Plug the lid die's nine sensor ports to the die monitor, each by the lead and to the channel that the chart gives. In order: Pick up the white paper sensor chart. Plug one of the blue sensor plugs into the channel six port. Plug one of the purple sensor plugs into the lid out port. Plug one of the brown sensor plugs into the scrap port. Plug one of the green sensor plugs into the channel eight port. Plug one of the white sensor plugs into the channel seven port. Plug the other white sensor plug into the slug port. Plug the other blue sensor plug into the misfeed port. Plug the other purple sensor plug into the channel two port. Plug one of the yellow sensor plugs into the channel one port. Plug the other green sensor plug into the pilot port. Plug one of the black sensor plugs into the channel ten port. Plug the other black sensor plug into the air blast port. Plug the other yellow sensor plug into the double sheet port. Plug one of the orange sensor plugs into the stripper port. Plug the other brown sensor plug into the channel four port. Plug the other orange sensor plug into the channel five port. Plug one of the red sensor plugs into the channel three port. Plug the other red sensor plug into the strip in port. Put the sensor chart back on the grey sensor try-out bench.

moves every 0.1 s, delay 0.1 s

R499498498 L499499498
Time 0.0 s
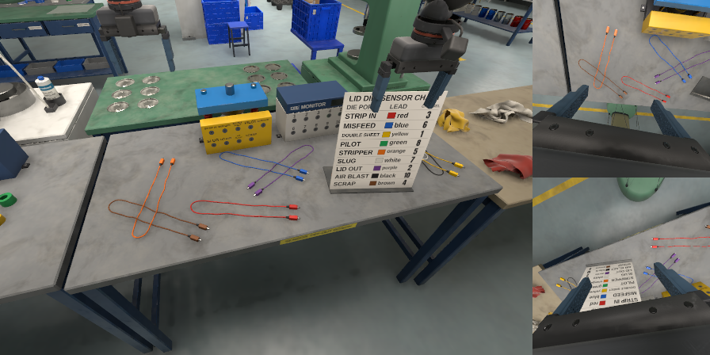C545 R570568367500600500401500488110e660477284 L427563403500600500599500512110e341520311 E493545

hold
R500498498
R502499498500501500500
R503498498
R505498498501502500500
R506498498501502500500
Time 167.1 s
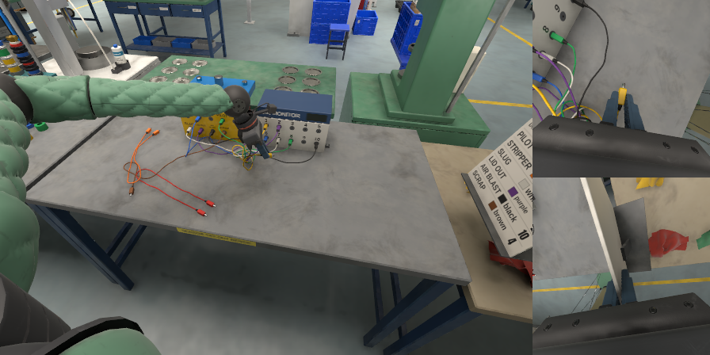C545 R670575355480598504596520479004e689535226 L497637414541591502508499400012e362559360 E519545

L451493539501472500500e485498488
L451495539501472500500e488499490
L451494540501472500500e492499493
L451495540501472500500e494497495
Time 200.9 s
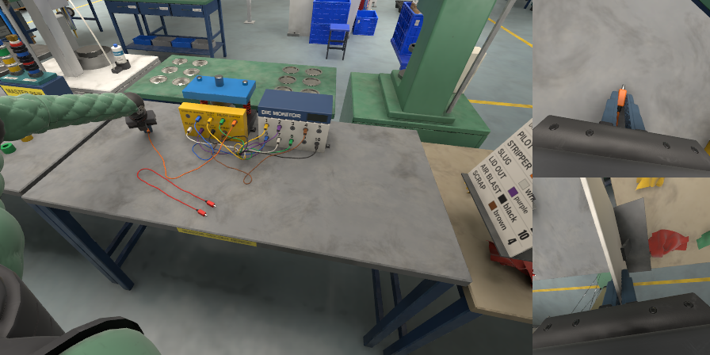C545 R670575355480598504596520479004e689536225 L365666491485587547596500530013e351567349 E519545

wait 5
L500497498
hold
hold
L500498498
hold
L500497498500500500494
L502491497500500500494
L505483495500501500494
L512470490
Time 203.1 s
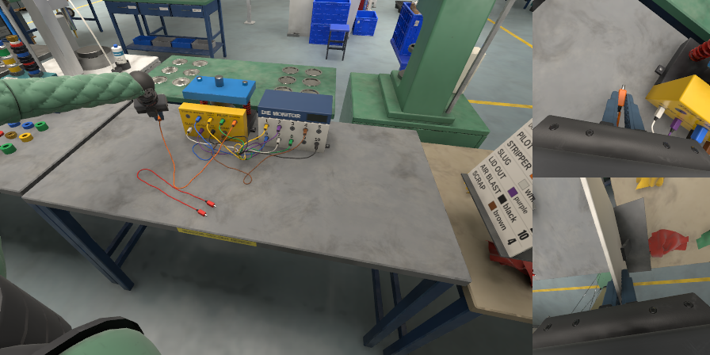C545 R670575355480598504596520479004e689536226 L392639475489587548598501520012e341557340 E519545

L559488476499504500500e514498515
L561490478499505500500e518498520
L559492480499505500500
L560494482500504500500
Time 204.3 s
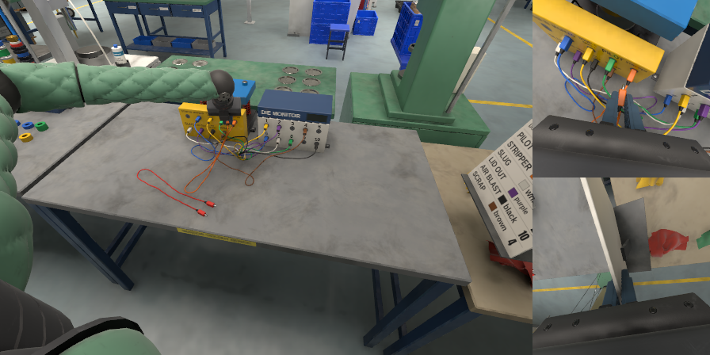C545 R670575355480598504596520479004e689536226 L466631454497588548600503502012e363553361 E519545

L560496489500504500500e547504528
L560497488501505500500e549502527
L561498488501505500500e552504526
L559499489501505500500e552504524
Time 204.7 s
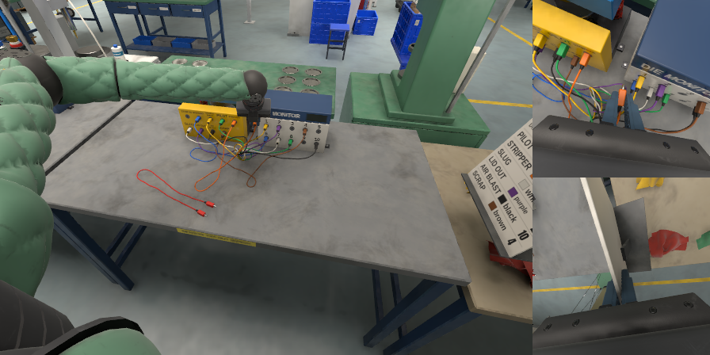C545 R670576355480598504596520479004e689536225 L492630449499588548600503496012e379553370 E519545

L561499489500505500500e556506523
L561501490500504500500e557508521
L561500491501504500500e559508519
L560505491501505499500e557507516
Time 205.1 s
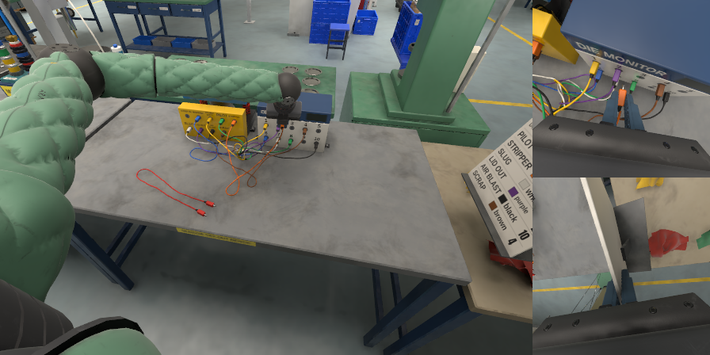C545 R670575355480598504596520479004e688535225 L517630445502588548599504489012e398554378 E519545

L559507493501505499500
L550514498501505498500
L541520502501505497500
L524521504
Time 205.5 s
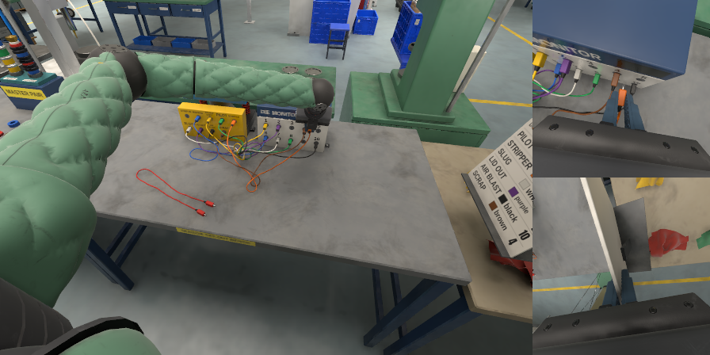C545 R669575355480598504596521479004e688535225 L541634443506587549598503483012e418557384 E519545

L510516504501502497500e520515502
L501508504e512508501
hold
hold
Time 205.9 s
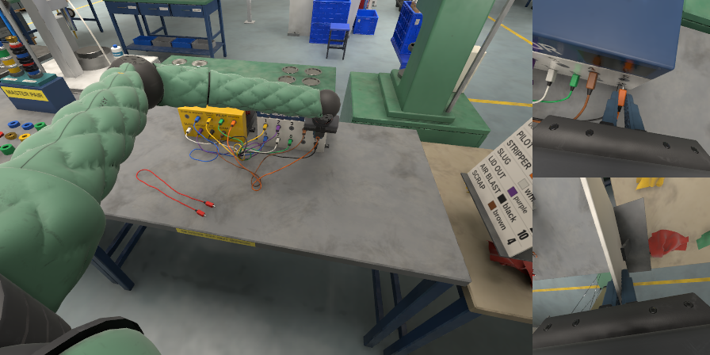C545 R669576354480598504596520479004e688535225 L548642444510586549598500479012e423562384 E519545

hold
L499499499
hold
L497499499
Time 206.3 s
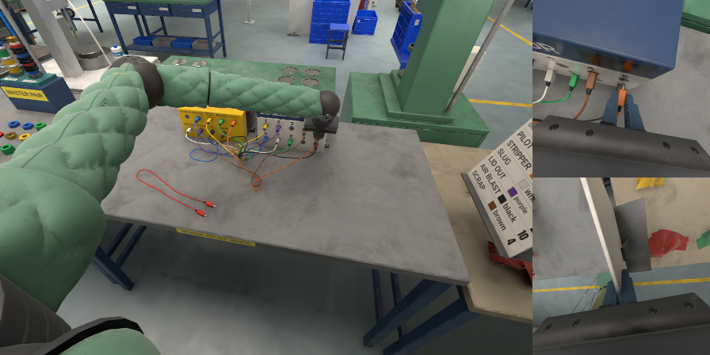C545 R669576355480598504596520479004e688535225 L549642445510586550598500479012e423562384 E519545

L496499500
hold
L498499499
hold
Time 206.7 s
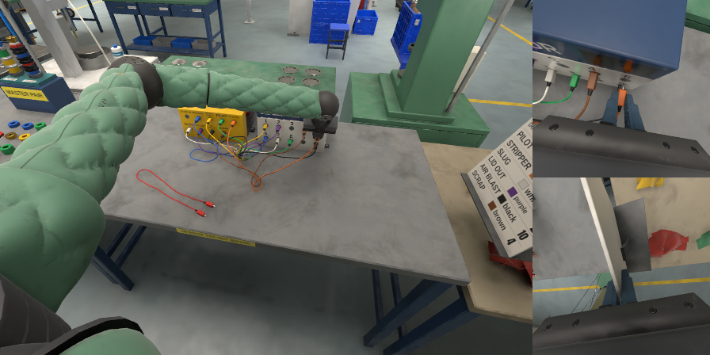C545 R669576354480598504596520479004e688535225 L548642445511586549598500479012e423562384 E519545

hold
L499497500499500501500
L499496501498501501500
L500496502
L499497502
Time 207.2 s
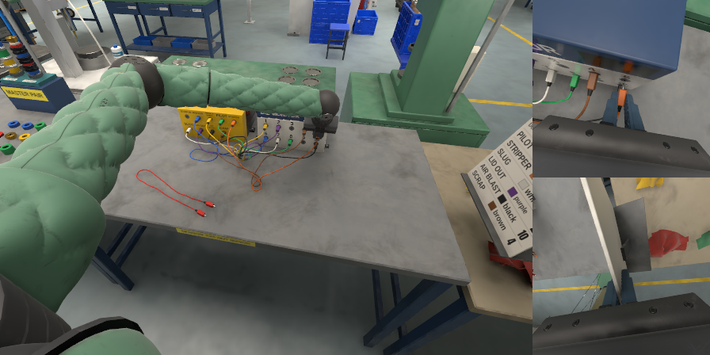C545 R669576354480598504596520479004e688535225 L548642445510587548598501479012e423562384 E519545

L500498504
L500498508
L501498510
L501499511
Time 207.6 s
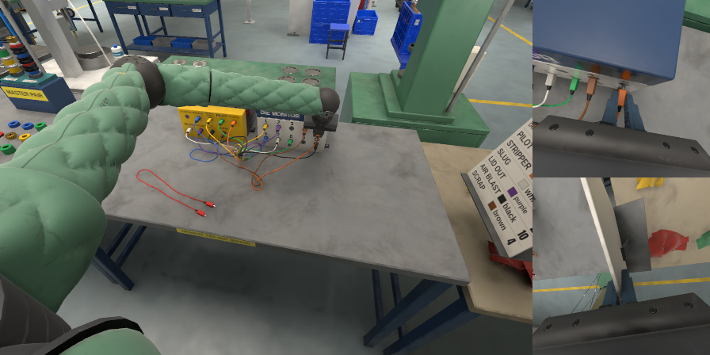C545 R669576355480598504596520479004e688535225 L549641447510587548598501478012e424562384 E519545

hold
L500499507501500499500
hold
hold
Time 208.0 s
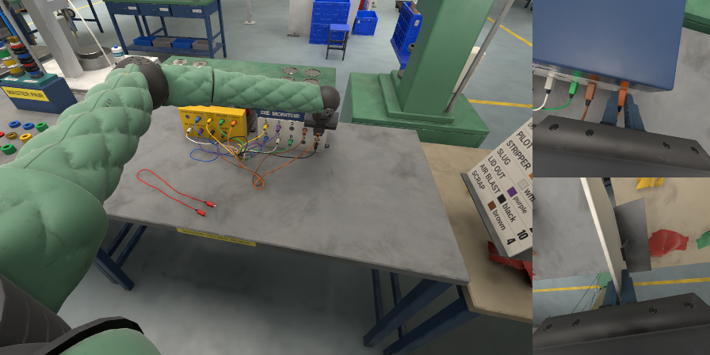C545 R670576355480598504596520479004e688536226 L549641449510588547598501479012e426562385 E519545

L499499500
L498499497
hold
hold
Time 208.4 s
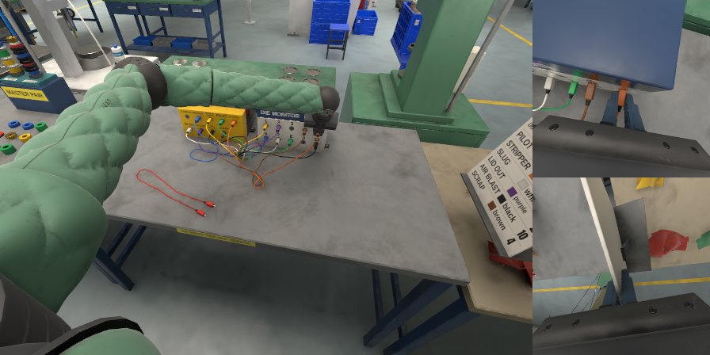C545 R670576355480598504596520479004e688535226 L549641449510587548598500479012e425562384 E519545

hold
L498499497500500500513
hold
hold
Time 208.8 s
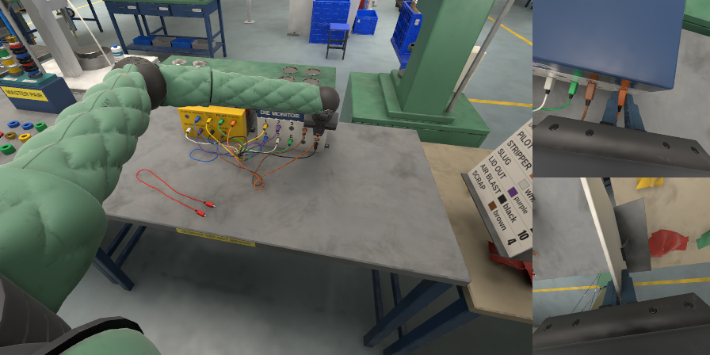C545 R669576354480598504596520479004e688535225 L549641449510587548598500479012e425562384 E519545

L498499497499500500500
L498497498
L496493496499502500500
L493487493498505501500e499495500
